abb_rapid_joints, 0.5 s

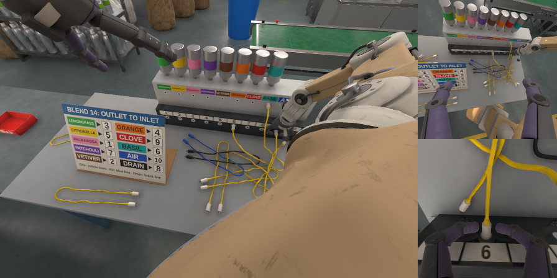R joints 35 85 -90 82 -26 -9 53, 210 -663 55, 14 -21 -97, 82 57 0, 27, tips 0 -22 130, 0 21 130. L joints 138 -10 -105 71 -35 41 -120, 366 -166 554, 11 -57 -82, -82 -51 25, 126, tips 0 75 146, 0 -74 147. Torso joints 663. Base. Head -45 52. Camera 68 -58 706, 43 -43 -79, -71 -71 0
T_ROB_R: MoveAbsJ [35.5,85.5,-90.3,82.4,-26.3,-9.4,52.9], vmax, fine, tool0;
T_ROB_R: g_MoveTo 26.6;
T_ROB_R: Set_thumb [0.0,-22.0,130.2];
T_ROB_R: Set_index [0.0,21.2,130.1];
T_ROB_L: MoveAbsJ [138.0,-10.0,-105.0,70.9,-35.4,41.3,-119.8], vmax, fine, tool0;
T_ROB_L: g_MoveTo 126.1;
T_ROB_L: Set_thumb [0.0,74.5,146.0];
T_ROB_L: Set_index [0.0,-74.1,146.5];
Set_torso [663.5];
Set_base [0.0,0.0,0.0];
Set_head [-45.0,52.1];

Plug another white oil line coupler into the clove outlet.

T_ROB_R: MoveAbsJ [23.9,94.0,-102.5,89.7,10.1,-11.1,49.4], vmax, fine, tool0;
T_ROB_R: g_MoveTo 26.5;
T_ROB_R: Set_thumb [0.0,-21.9,129.4];
T_ROB_R: Set_index [0.0,21.1,130.2];
T_ROB_L: MoveAbsJ [137.9,-10.2,-105.1,70.6,-35.3,41.4,-119.9], vmax, fine, tool0;
Set_base [0.1,-0.1,0.0];
